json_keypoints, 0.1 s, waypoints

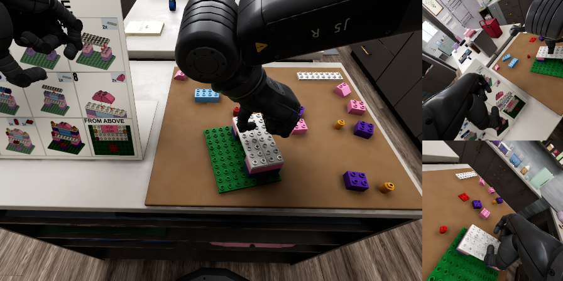R 431 -85 80, 1 0 -100, 21 -98 0, 16, tips 17 26 107, 17 70 108, 6 44 74, -10 40 66, -21 39 60. L 408 223 222, 1 0 -100, -94 34 -1, 21, tips 16 -22 107, 17 -72 108, 7 -44 74, -10 -41 66, -21 -39 59. Base. Head 2 42. Camera 168 5 387, 60 2 -80, 3 -100 0
{"right": {"points": [429.7, -84.5, 200.1, 427.4, -67.0, 80.1, 435.2, -102.4, 80.2], "thumb": [17.0, 25.7, 106.7], "index": [16.9, 70.3, 107.8], "middle": [6.3, 43.7, 74.0], "ring": [-10.3, 40.4, 66.0], "little": [-21.3, 38.7, 59.6]}, "left": {"points": [407.5, 222.8, 342.0, 388.9, 229.7, 221.9, 427.7, 215.8, 222.2], "thumb": [16.4, -21.7, 106.9], "index": [16.8, -72.2, 108.0], "middle": [6.5, -43.7, 74.3], "ring": [-9.8, -40.7, 65.8], "little": [-21.0, -38.9, 59.4]}, "base": [0.0, 0.0, 0.000], "head": [0.034, 0.734]}

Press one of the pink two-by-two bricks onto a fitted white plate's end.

{"right": {"points": [469.8, -151.7, 194.4, 467.1, -131.9, 74.3, 472.5, -172.3, 74.5], "thumb": [17.1, 21.5, 107.0], "index": [16.6, 72.8, 108.0], "middle": [6.3, 43.7, 74.1], "ring": [-10.4, 40.4, 66.1], "little": [-20.9, 38.7, 59.7]}, "left": {"points": [408.3, 222.6, 341.5, 389.4, 229.6, 221.4, 428.4, 215.7, 221.6], "thumb": [16.9, -22.0, 107.3], "middle": [6.5, -43.7, 74.4], "ring": [-9.9, -40.6, 65.9], "little": [-20.7, -38.9, 59.5]}, "head": [0.048, 0.735]}
